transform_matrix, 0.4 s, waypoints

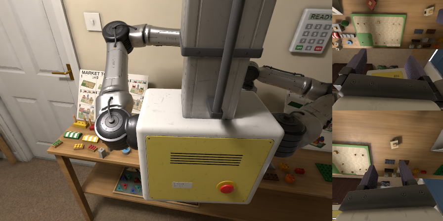R 388 -256 208, 0 0 -100, 11 -99 0, 54. L 333 -38 347, 0 0 -100, -30 -95 0, 94. Base. Camera -364 83 676, 83 2 -56, 3 -100 1
right matrix: 0.994 0.112 -0.002 0.388 0.112 -0.994 0.002 -0.256 -0.001 -0.003 -1.000 0.208; gripper: 0.054
left matrix: 0.953 -0.303 0.001 0.333 -0.303 -0.953 0.001 -0.038 0.000 -0.001 -1.000 0.347; gripper: 0.094
base: 0.000 0.000 0.000

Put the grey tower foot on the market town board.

right matrix: 0.994 0.112 -0.003 0.388 0.112 -0.994 -0.004 -0.256 -0.003 0.004 -1.000 0.208
left matrix: 0.953 -0.303 0.000 0.333 -0.303 -0.953 0.002 -0.038 -0.001 -0.002 -1.000 0.347
base: -0.005 -0.034 0.045
